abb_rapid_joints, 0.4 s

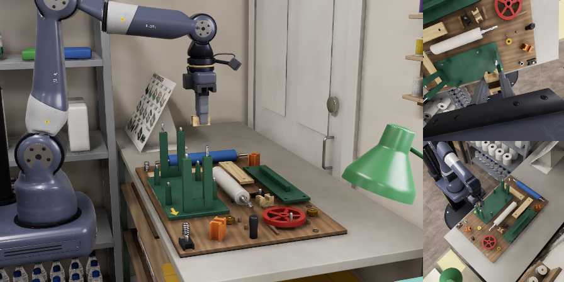R joints 7 15 82 0 83 -6, 453 -49 1150, 0 0 -100, -2 -100 0, 26. Torso joints 531. Base. Camera 111 -1284 1415, 28 93 -25, 96 -29 -1
MoveAbsJ [7.2,15.4,82.0,0.2,82.9,-5.9], vmax, fine, tool0;
g_MoveTo 25.9;
Set_torso [531.5];
Set_base [0.0,0.0,0.0];

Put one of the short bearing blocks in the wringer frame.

MoveAbsJ [9.0,17.4,92.2,0.0,71.1,-8.6], vmax, fine, tool0;
g_MoveTo 24.8;
Set_base [0.0,-0.1,0.0];
